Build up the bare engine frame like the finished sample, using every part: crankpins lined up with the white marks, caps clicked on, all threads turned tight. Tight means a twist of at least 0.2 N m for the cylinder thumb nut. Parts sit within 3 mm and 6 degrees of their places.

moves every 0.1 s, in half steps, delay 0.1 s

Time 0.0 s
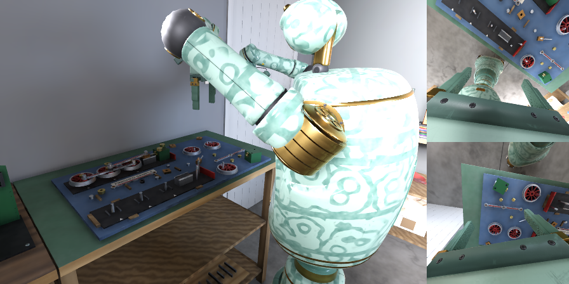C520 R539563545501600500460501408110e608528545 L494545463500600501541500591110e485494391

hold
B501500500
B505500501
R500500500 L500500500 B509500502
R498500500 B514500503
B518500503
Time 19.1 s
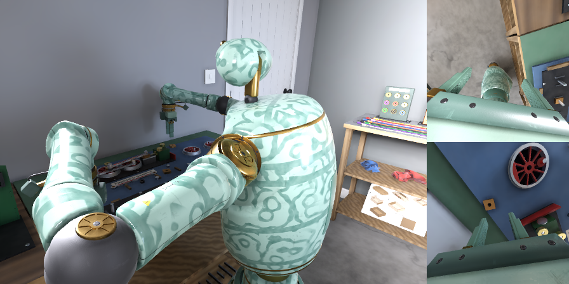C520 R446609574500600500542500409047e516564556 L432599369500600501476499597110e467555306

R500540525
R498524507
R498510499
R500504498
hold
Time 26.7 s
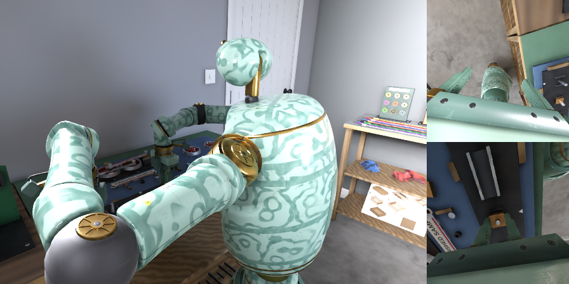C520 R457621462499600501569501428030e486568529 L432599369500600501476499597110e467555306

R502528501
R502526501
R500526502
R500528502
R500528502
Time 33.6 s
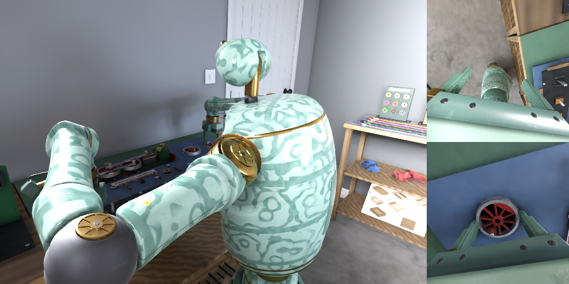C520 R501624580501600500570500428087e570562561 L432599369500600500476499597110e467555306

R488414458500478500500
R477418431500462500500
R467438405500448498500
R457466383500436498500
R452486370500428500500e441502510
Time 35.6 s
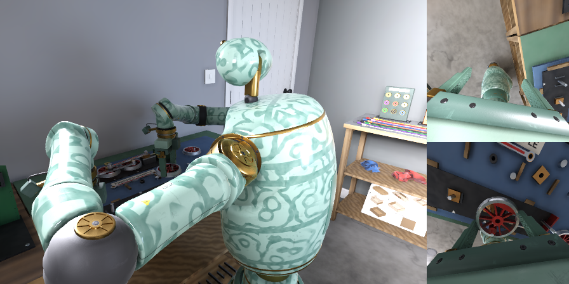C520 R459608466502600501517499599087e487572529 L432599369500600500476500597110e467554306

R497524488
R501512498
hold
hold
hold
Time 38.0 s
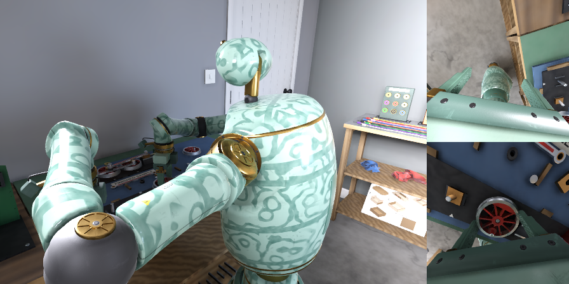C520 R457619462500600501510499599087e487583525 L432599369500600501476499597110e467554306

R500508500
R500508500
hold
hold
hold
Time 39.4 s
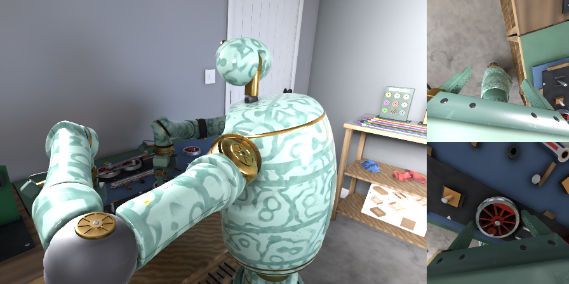C520 R457621462500600501510499599098e488584525 L432599369500600501476499597110e467554306

R502486500
R502468501
R504438507500502500500e490448511
R509418518e495428520
R519410543502504500500e510418541
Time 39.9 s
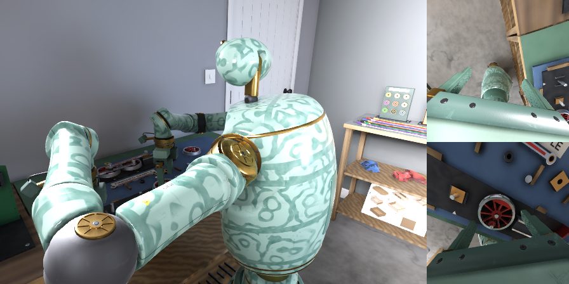C520 R458612463500600501511499599098e486578526 L432599369500600501476499597110e467554306

R529414569502508500500e533418562
R541438595500510500500e566430585
R554464612500512500500
R564484620500514500500
R570494621502516500500
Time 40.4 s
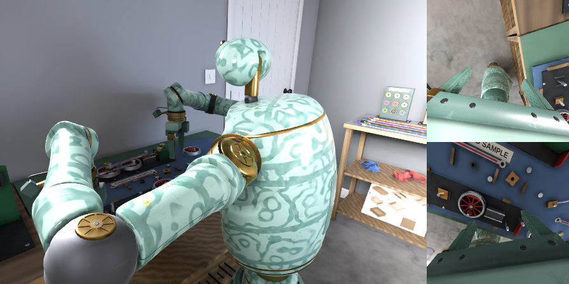C520 R468596486499600501520499598098e499560544 L432599369500600501476499597110e467555306

R575500616502516500500
R581500612501514498500
R586500609501514498500
R591500605501516498500
R598500600502516500500
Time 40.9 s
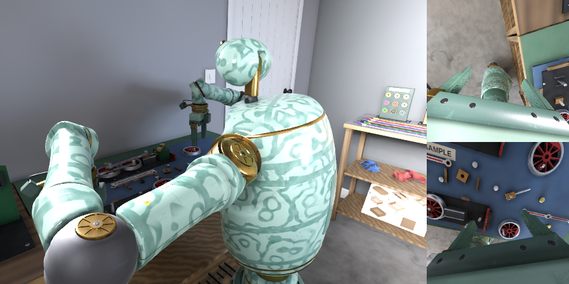C520 R488595515499600501533500594098e535560562 L432599369500600501476499597110e467555306

R603500594502514500500
R608500589501514498500
R613500586501514498500
R618500580503514497500
R624500577503516497500
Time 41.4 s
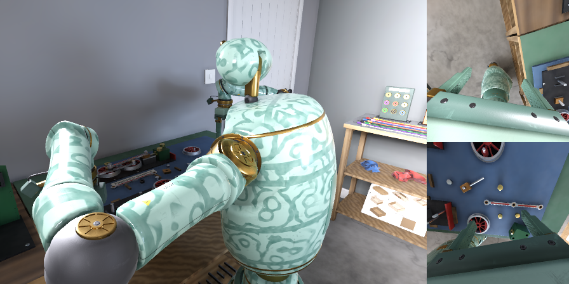C520 R516595539499600501545500589098e581557558 L432599369500600501476499597110e467555306

R627500572502516500500
R631500567502514500500
R625500558501514498500
R615500548501512498500e562518417
R586506533501508498500e539522441
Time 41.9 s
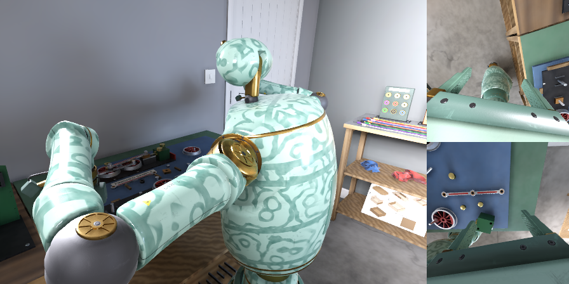C520 R548595556499600501557500582098e613556532 L432599369500600501476499597110e467555306

R559512521501506498500e524518461
R532516513e512518481
R514518507
R503512503
hold
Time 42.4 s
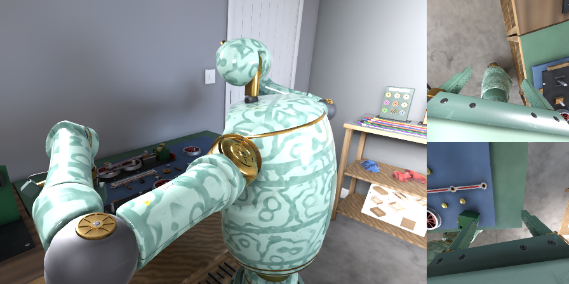C520 R559599560499600502560499580098e619561523 L432599369500600501476499597110e467555306

hold
hold
B498496494
B495488484
B492480473
B489473463
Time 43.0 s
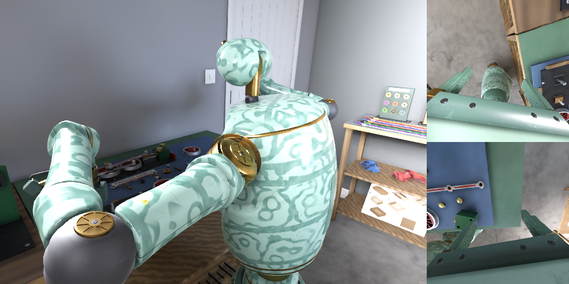C520 R563598561500600502561498579098e623562523 L432600372500600501478499598110e466555309

B485467454
R502500500 B483462448
B481459442
B481458441
B481458441
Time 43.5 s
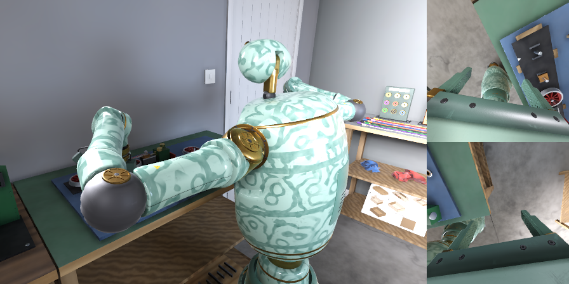C520 R601599570500600502574499567098e654562523 L440599407500600501495499600110e463555338

B482461445
B484465450
B486469457
B490475466
B493482475
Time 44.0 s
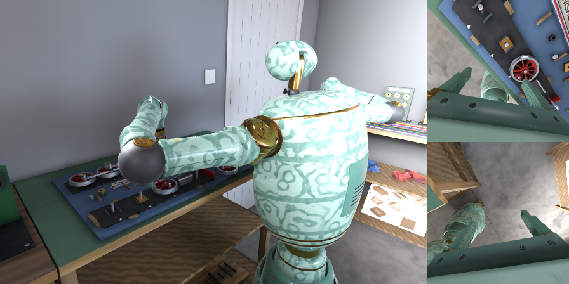C520 R646599572500600502586499552098e688562515 L456599443500600500515500599110e465555371

B496491487
hold
hold
hold
hold
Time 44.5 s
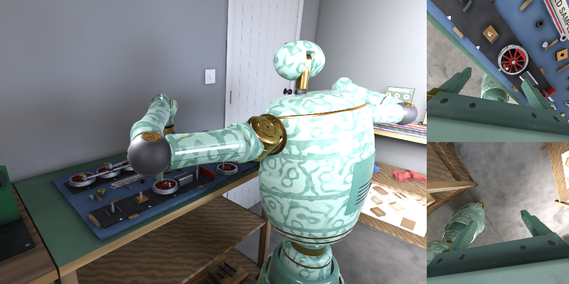C520 R656599571500600502588499548098e696562512 L460599451500600501519499598110e466555379

hold
hold
L500500500500500500460
L498500511500496500460
L498498525500490500460
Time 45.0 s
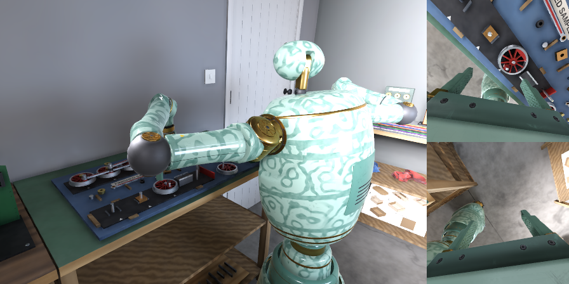C520 R656599571500600502588499548098e696562512 L460599451500600501519499598089e466555379

L493498547500482500476
L486498569500474500500
L481500593500464502500
L480502612500458502500
L479510625500454502500
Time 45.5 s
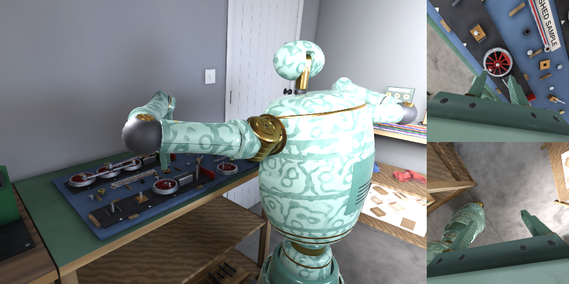C520 R656599571500600502588499548098e696562512 L458599466500600500500500600046e459546393

L478522623502454501500
L481540609502458501500
L483554593502466501500
L487556565502476501500
L491552541502484501500
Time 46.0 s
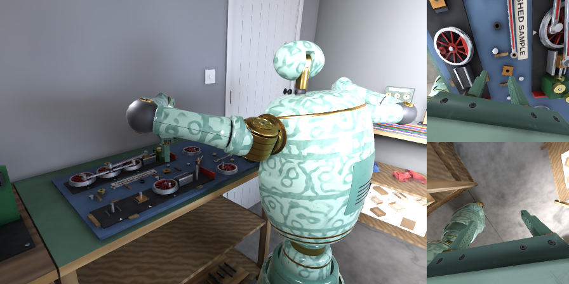C520 R656599571500600502588499548098e696562512 L453607496500600500463500593046e453545423

L496536519502492501500
L498522507
L500510500
hold
hold
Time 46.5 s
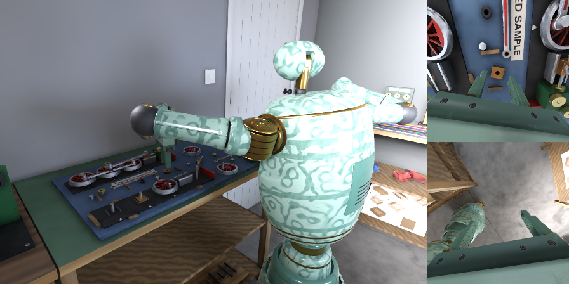C520 R656599571500600502588499548098e696562512 L452616501499600501456499590046e453550429

L500498498
hold
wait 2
L500506500
L502514500
L502526501
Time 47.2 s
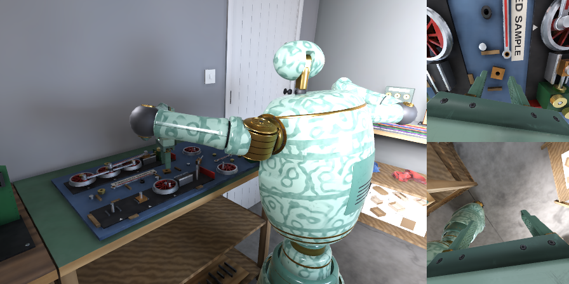C520 R656599571500600502588499548098e696562512 L452617501499600501456499590046e453550429

L502534501500498500500
L502528500
L501520498
hold
L500502498
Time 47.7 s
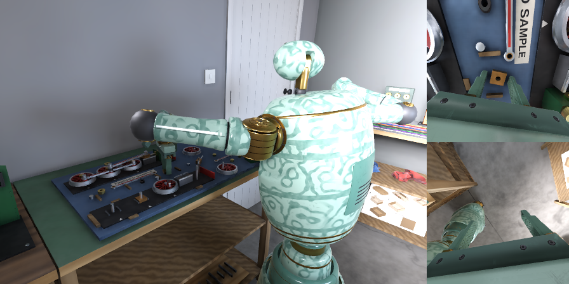C520 R656599571500600502588499548098e696562512 L452623501499600501455499589046e453553430

hold
hold
L500500500500500500468
hold
hold
hold
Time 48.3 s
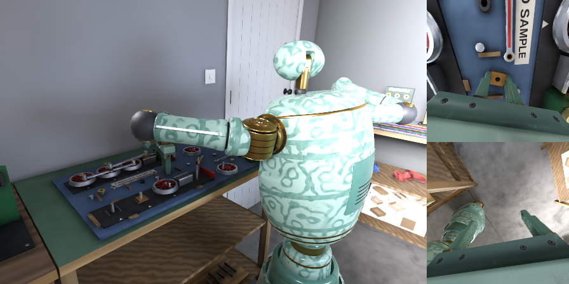C520 R656599571500600502588499548098e696562512 L452624501499600501455499589029e453554430

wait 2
L500484500
L499466496e502474493
L493442481500498500500e503466477
L484430461500496500500e502468458
L471442433500492498500e503476429
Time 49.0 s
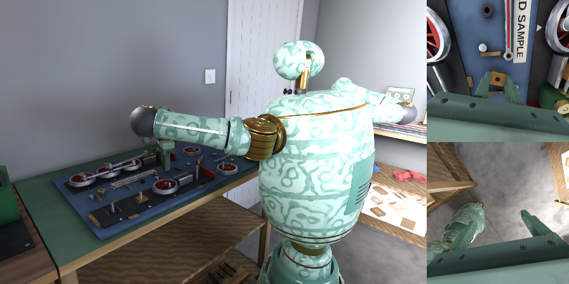C520 R656599571500600502588499548098e696562512 L451617500499600501455499589029e453549428

L461464409500490498500
L452482386500486498500
L449496373500484500500
L446502369498484500500
L445502365498484499500
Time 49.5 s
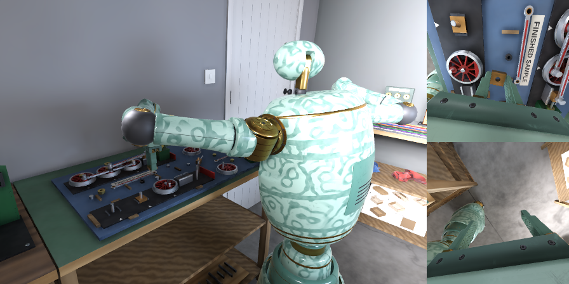C520 R656599571500600502588499548098e696562512 L441608475500600502446498584029e456548403

L445502365498484499500
L446502369498486500500
L448502379498486500500
L455502391498488500500
L466508420498490500500
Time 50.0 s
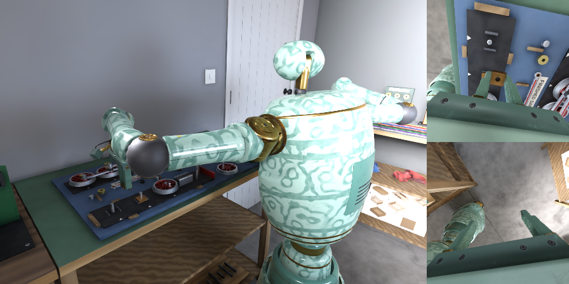C520 R656599571500600502588499548098e696562512 L426609441500600502435499576029e466557379

L477512446498494500500
L487516472498496500500
L495518489
L500512498
hold
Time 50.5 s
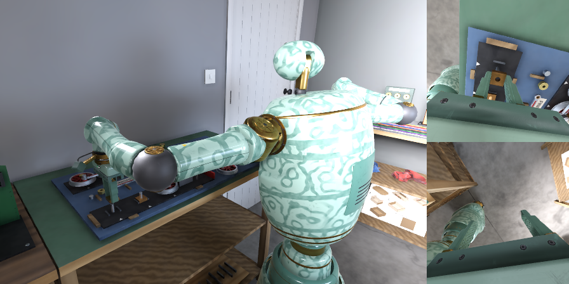C520 R656599571500600502588499548098e696562512 L421612428500600501431499572029e470561374

hold
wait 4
L500500498
L497504495
L497508495500500502500
L499510496
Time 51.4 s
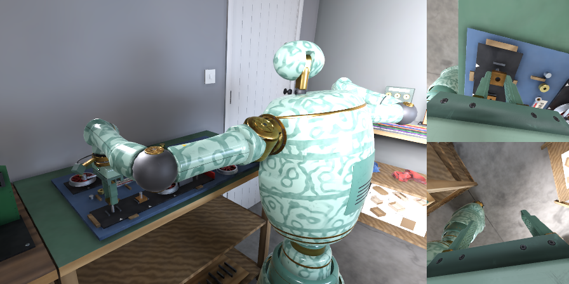C520 R656599571500600502588499548098e696562512 L421613428500600501431499572029e470561374

L501510498
L502508500
L500510500
L500512500
L500516500
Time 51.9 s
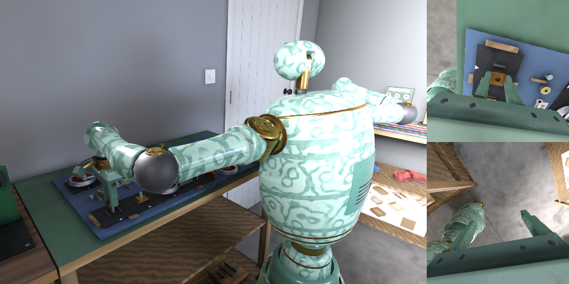C520 R656599571500600502588499548098e696562512 L421615427499600501431498572029e470561373

L500520500
L500524498
L500528498
L500532498
L500532498
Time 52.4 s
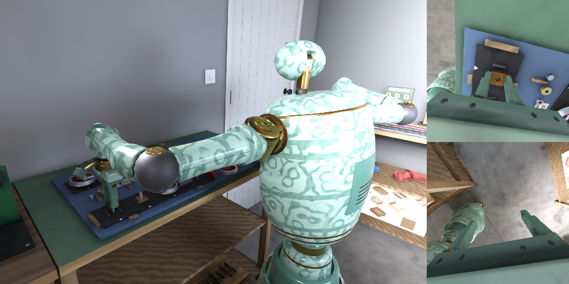C520 R657599571500600502588499548098e696562512 L421617428498600501431498572029e470561373

L501530498
L501530498
L501532498
L500532498
L500532498
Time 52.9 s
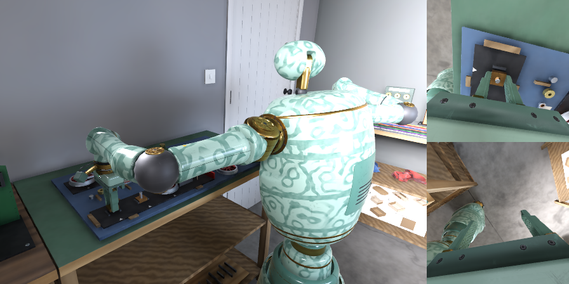C520 R657599571500600502588499548098e696562512 L421620428498600501431498572029e470562373

L500530498
L500530498
L501532498
L501532498
L500532498
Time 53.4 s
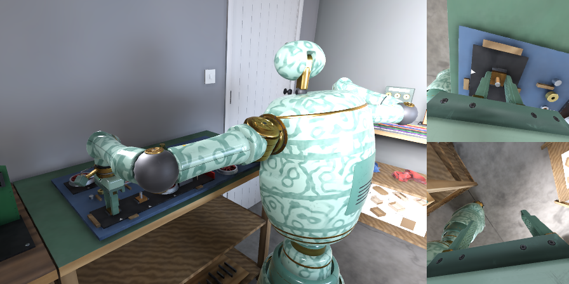C520 R657599571500600502588499548098e696562512 L421622428498600501431498572029e470562373

L498502499
hold
hold
hold
hold
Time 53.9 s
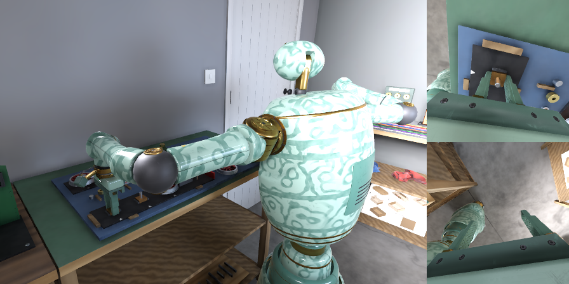C520 R656599571500600502588499548098e696562512 L421623428499600501431499572029e470562374

hold
L500498498500500500511
hold
hold
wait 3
L502486500
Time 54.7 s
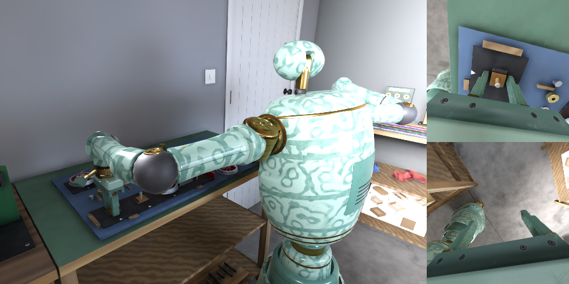C520 R656599571500600502588499548098e696562512 L420622428499600501431499572040e470562373

L502466500498500500540
L502440501498500500540
L502422508500500500540
L510430526500498500529
L520448549500496500500
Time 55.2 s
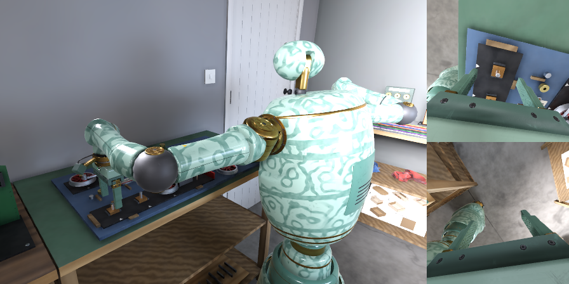C520 R656599571500600502588499548098e696562512 L421611428499600501431499572085e470561373

L531472577500494498500
L541490601500492498500
L548498620500490500500
L551500627500490500500e458466580
L554500631500490500500e461466594
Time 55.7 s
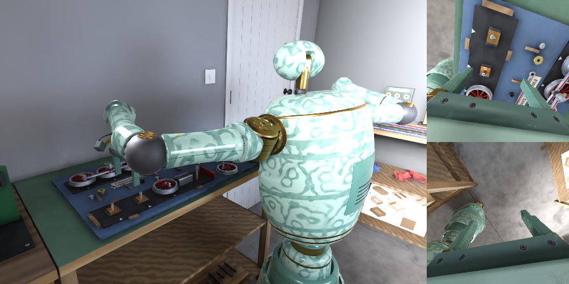C520 R656599571500600502588499548098e696562512 L429604450499600500427499568105e462555385

L554500631500490500500e465474603
L555500635502490500500e471480610
L552500631502490500500
L552500631502490501500
L553502635502490501500
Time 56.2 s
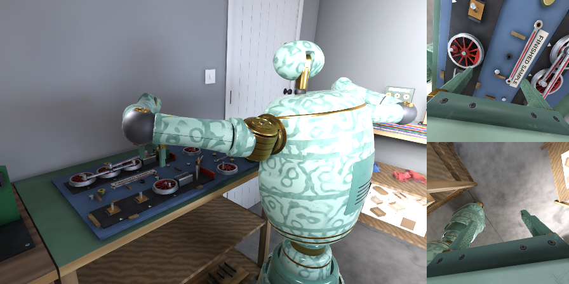C520 R656599571500600502588499548098e696562512 L444604485499600500421500561105e454548413

L553500635502490500500
L551500634502490500500
L553500633502488501500
L553498635502488501500
L553500633502490501500
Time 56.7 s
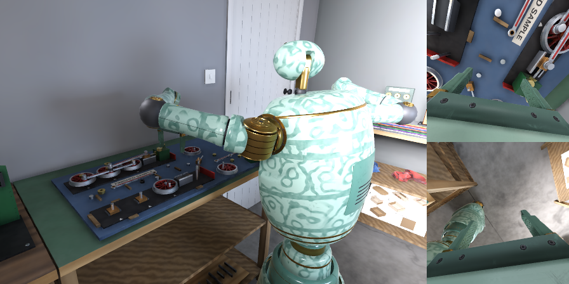C520 R656599571500600502588499548098e696562512 L458604520499600500415500553105e457547447

L550500630502490501500
L546506623502492501500
L540514608502492501500
L529528579502494501500
L519540553502496501500
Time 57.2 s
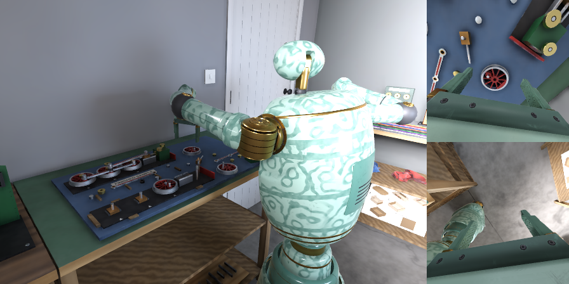C520 R656599571500600502588499548098e696562512 L471605552500600500411500545105e477550480

L507538527
L500526510
L499512502
hold
L498500500
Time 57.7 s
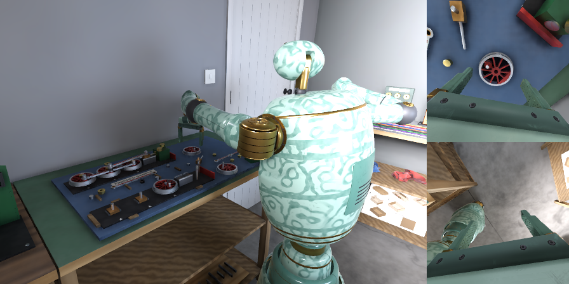C520 R656599571500600502588499548098e696562512 L474613560500600500410500544105e486556488

hold
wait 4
L504508499
L506518499
L507532496500500498500
L507540496
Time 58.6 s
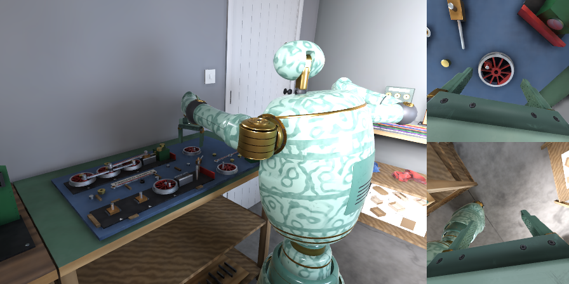C520 R656599571500600502588499548098e696562512 L474615560499600500410499544105e486557488

L506536499
L504524499
L502512500
hold
hold
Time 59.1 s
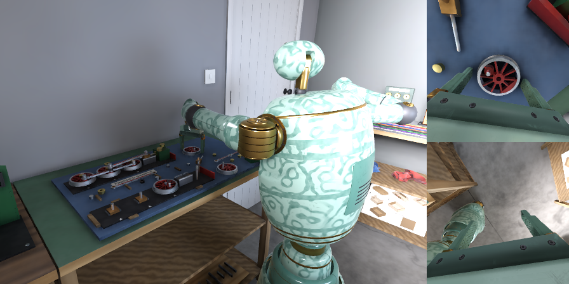C520 R656599571500600502588499548098e696562512 L476623559500600500410500544105e486561488

hold
hold
hold
L500498498
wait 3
L500498500500500500467
hold
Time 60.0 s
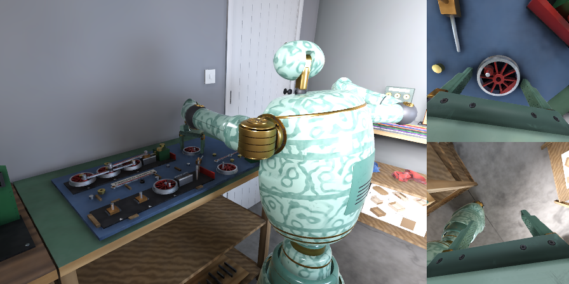C520 R656599571500600502588499548098e696562512 L475623559500600500410500544105e486561488

hold
hold
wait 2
L500486498
L497470497
L492444483
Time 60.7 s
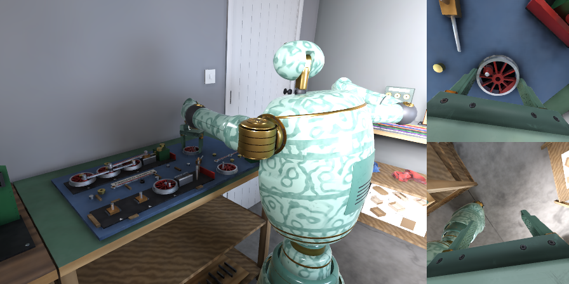C520 R656599571500600502588499548098e696562512 L475621559500600500410500544086e486561488

L488426468502498500500
L478430442
L470450417500496498500
L460472394
L455490381498496499500
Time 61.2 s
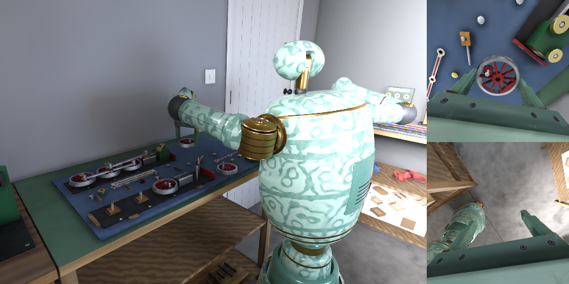C520 R656599571500600502588499548098e696562512 L469607546500600501409499542086e472550475

L453498374498494499500
L451498372
L451498372500496498500e455506373
L451500372500494498500
L451500372
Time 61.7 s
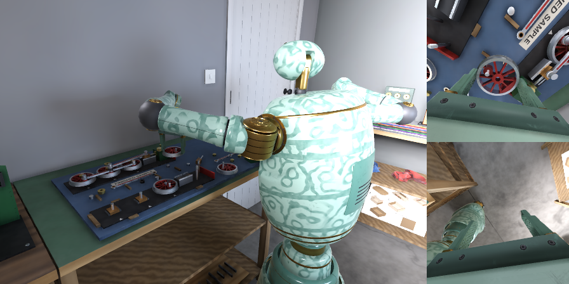C520 R656599571500600502588499548098e696562512 L456607513500600501408500538086e455549443

L452500372498496500500
L452498372498494500500
L451498374500494498500
L449500373500496498500
L451500374500496498500
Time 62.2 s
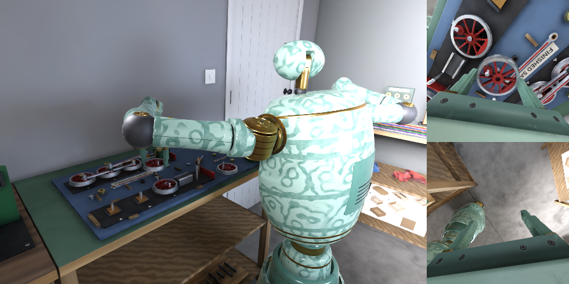C520 R656599571500600502588499548098e696562512 L443607480501600502406500534086e454551410

L451498372500496500500
L451500374498496500500
L451500374498494500500
L452500378
L457500389500496500500
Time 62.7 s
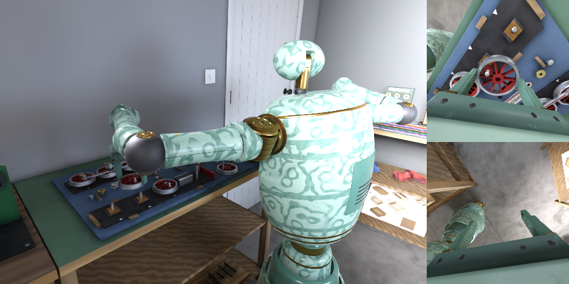C520 R656599571500600502588499548098e696562512 L430608447501600501405500530086e463556384

L463502406500496500500
L473510430
L483520455498498500500
L490522478
L498516492
